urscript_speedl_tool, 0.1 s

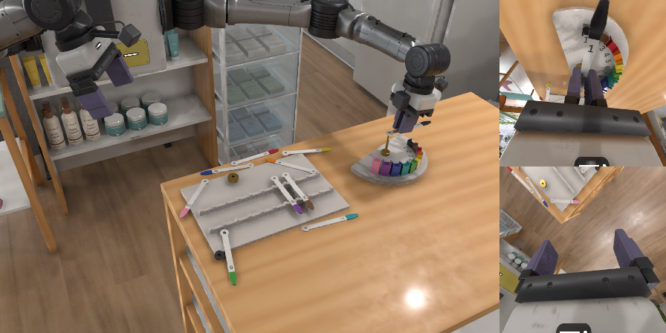R -242 432 725, 34 94 -2, -14 3 -99, 94. L 377 674 976, -13 99 -6, 41 0 -91, 11. Base. Camera 768, 0 64 77, 100 0 0

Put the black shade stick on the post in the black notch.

speedl(in_tool([0.000, 0.000, 0.000, 0.00, 0.00, 0.00]), a=5) # right
rq_move(0) # right
speedl(in_tool([0.000, -0.001, 0.014, -0.13, 0.16, -0.03]), a=5) # left
rq_move(255) # left
set_base([0.000, 0.000, 0.00])
